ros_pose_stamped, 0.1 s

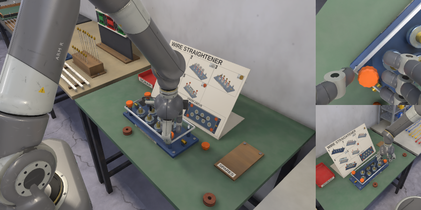R 502 159 92, 0 0 -100, 63 77 0, 40, tips 0 -33 176, 30 30 178, 0 30 178, -30 30 178. Base. Camera 161 -420 725, 37 71 -60, 88 -48 -4
pose: {position: {x: 0.5023, y: 0.1591, z: 0.0917}, orientation: {x: 0.335, y: 0.942, z: -0.002, w: 0.001}}
gripper: {position: 0.0402}
thumb: {thumb_x: 0.0000, thumb_y: -0.0330, thumb_z: 0.1757}
index: {index_x: 0.0303, index_y: 0.0300, index_z: 0.1780}
middle: {middle_x: 0.0000, middle_y: 0.0305, middle_z: 0.1780}
ring: {ring_x: -0.0303, ring_y: 0.0302, ring_z: 0.1781}
base: {forward: 0.0000, left: 0.0000, turn_left: 0.000}

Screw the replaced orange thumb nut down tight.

pose: {position: {x: 0.5031, y: 0.1586, z: 0.0914}, orientation: {x: 0.093, y: 0.996, z: 0.000, w: -0.003}}
gripper: {position: 0.0397}
thumb: {thumb_x: 0.0000, thumb_y: -0.0326, thumb_z: 0.1756}
index: {index_x: 0.0303, index_y: 0.0300, index_z: 0.1773}
middle: {middle_x: 0.0000, middle_y: 0.0304, middle_z: 0.1781}
ring: {ring_x: -0.0303, ring_y: 0.0298, ring_z: 0.1774}
base: {forward: 0.0000, left: 0.0002, turn_left: 0.000}
